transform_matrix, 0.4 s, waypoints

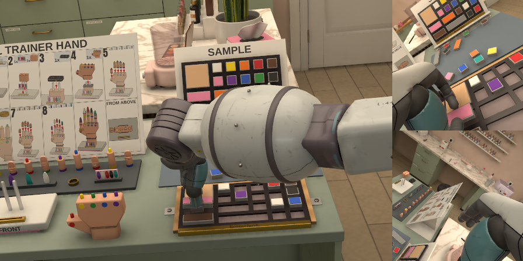R 647 -249 466, 0 0 -100, 100 0 0, 119, tips 21 -14 152, 30 130 154, 6 130 155. L 758 200 -10, 0 -1 -100, -5 100 -1, 8, tips 24 -37 133, 27 -75 135, 9 -55 80. Camera 718 1156 628, 2 -89 -45, -100 2 -10
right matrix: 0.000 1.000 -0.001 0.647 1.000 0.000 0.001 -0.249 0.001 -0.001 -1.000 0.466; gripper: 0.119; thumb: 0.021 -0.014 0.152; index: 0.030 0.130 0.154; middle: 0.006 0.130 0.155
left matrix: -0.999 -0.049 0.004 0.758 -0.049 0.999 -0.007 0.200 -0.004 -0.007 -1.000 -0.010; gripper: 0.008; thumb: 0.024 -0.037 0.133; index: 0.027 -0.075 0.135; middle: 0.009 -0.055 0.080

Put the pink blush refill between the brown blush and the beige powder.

right matrix: 0.000 1.000 0.001 0.647 1.000 0.000 0.000 -0.250 0.000 0.001 -1.000 0.467
left matrix: -1.000 -0.016 -0.004 0.758 -0.016 1.000 0.000 0.204 0.004 0.000 -1.000 -0.016; gripper: 0.000; thumb: 0.025 -0.042 0.131; index: 0.028 -0.071 0.133; middle: 0.009 -0.055 0.079
